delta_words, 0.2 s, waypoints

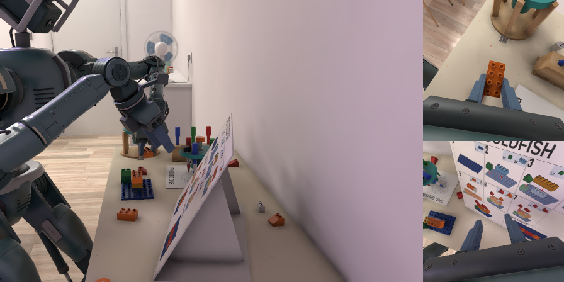R -109 247 960, 46 82 35, 60 0 -80, 45. L -223 405 1461, -22 84 49, 91 -1 42, 31. Base. Camera 473, 0 24 97, 100 -2 0

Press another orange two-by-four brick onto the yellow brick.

R right 0 L left 2 up 21 near 45 tipaway 1 cw 3 tipleft 1 close 30 B500500500
